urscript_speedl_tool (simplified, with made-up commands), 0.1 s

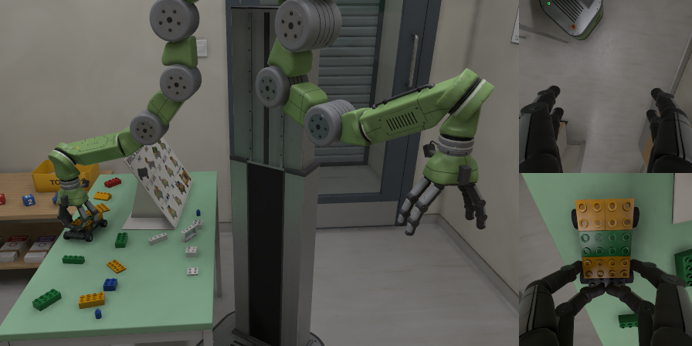R -614 739 1266, -1 100 2, 98 1 -18, 63, tips 18 -38 146, 18 41 146, -18 7 140, -18 -8 140. L 360 426 744, 0 100 0, 99 0 15, 126, tips 18 74 147, 18 -74 147, -18 -74 147, -18 74 147. Base. Camera 1507, 0 40 92, 100 0 0

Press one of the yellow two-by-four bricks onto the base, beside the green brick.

right: speedl(in_tool([-0.004, -0.004, -0.023, 0.00, 0.00, 0.00]), a=5)
right: rq_move(95)
right: set_thumb([0.000, -0.078, 0.000])
right: set_index([0.000, 0.060, -0.001])
right: set_middle([0.000, 0.164, 0.031])
right: set_ring([0.000, -0.165, 0.031])
left: speedl(in_tool([0.000, 0.000, 0.000, 0.00, 0.00, 0.00]), a=5)
left: rq_move(0)
left: set_thumb([0.000, 0.000, 0.000])
left: set_index([0.000, 0.000, 0.000])
left: set_middle([0.000, 0.000, 0.000])
left: set_ring([0.000, 0.000, 0.000])
set_base([0.000, 0.000, 0.00])
